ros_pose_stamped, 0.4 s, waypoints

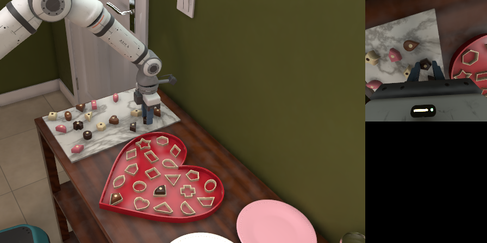R 668 44 811, 0 0 -100, 2 -100 0, 31. Base. Camera 270 -938 1657, 38 68 -63, 90 -43 8
pose: {position: {x: 0.6676, y: 0.0442, z: 0.8112}, orientation: {x: -1.000, y: -0.012, z: -0.002, w: 0.002}}
gripper: {position: 0.0314}
base: {forward: 0.0000, left: 0.0000, turn_left: 0.000}

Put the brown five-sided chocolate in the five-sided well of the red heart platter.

pose: {position: {x: 0.6678, y: 0.0423, z: 0.8279}, orientation: {x: -1.000, y: -0.012, z: -0.002, w: 0.002}}
gripper: {position: 0.0279}
base: {forward: -0.0001, left: 0.0000, turn_left: 0.000}
